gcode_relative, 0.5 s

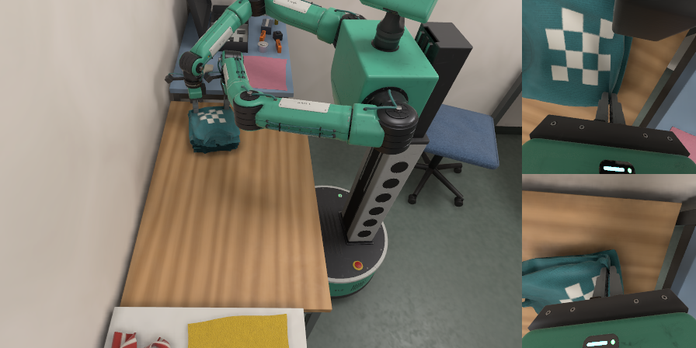R 654 -219 69, 2 1 -100, 20 -98 -1, 5. L 528 -243 68, 12 3 -99, 19 -98 -1, 4. Base. Camera 500 923 999, -8 -64 -76, -100 6 5

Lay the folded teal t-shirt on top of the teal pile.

T1 G91 G1 X2.0 Y-4.1 Z-3.8 A0.0 B0.0 C0.0 S0.0
T2 G91 G1 X1.1 Y-4.1 Z-3.9 A0.0 B0.0 C0.0 S5.6
